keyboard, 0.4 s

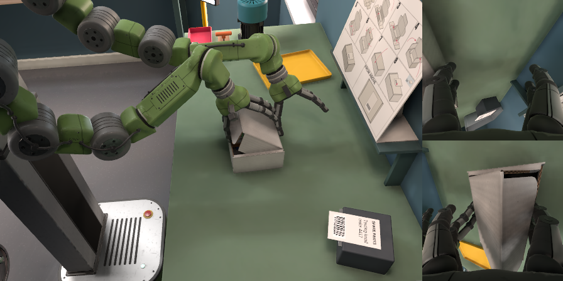R 64 693 726, 45 89 3, -89 45 -5, 126, tips 19 -74 147, 18 73 147, -18 73 147, -18 -74 147. L 222 722 772, 46 84 -28, 88 -42 20, 126, tips 18 74 147, 18 -73 147, -18 -74 146, -18 74 147. Base. Camera 1633, -6 72 69, 100 8 0

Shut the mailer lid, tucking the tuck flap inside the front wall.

R> index 0 1 -1 L> d5 r4 w16
